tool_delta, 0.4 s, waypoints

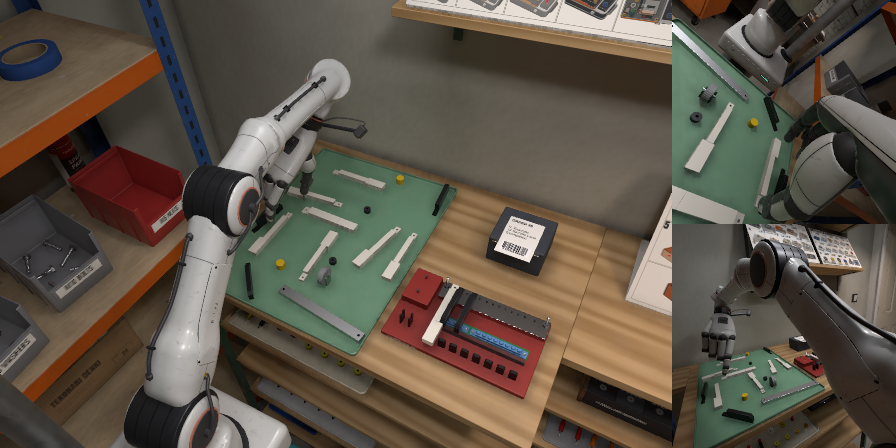R -184 812 873, -19 98 10, -62 -4 -78, 66, tips 21 7 177, 21 126 178, 9 62 105, -14 58 93, -30 55 85. Base. Camera 1801, -6 71 70, 100 9 0

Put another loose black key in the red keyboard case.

R431497553500494502499t500500500i500500500m500500500r500500499l500500500 B500500500
